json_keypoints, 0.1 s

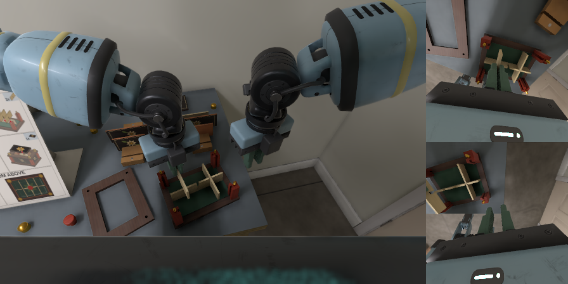R 365 -92 156, 0 0 -100, 43 -90 0, 18. L 364 87 119, 0 1 -100, 46 -89 -1, 4. Base. Head 0 50. Camera 94 -1 541, 64 0 -76, 0 -100 0
{"right": {"points": [364.8, -91.9, 276.3, 356.5, -74.6, 156.3, 372.8, -108.5, 156.2]}, "left": {"points": [363.7, 85.4, 239.1, 369.5, 76.2, 119.0, 358.7, 97.2, 119.2]}, "base": [0.0, 0.0, 0.000], "head": [0.000, 0.871]}

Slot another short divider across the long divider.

{"right": {"points": [365.0, -91.2, 275.5, 356.5, -73.9, 155.6, 372.8, -107.8, 155.4]}, "left": {"points": [359.7, 82.4, 217.1, 364.5, 74.7, 97.0, 355.8, 92.7, 97.2]}, "base": [0.0, -0.1, 0.000], "head": [0.002, 0.870]}
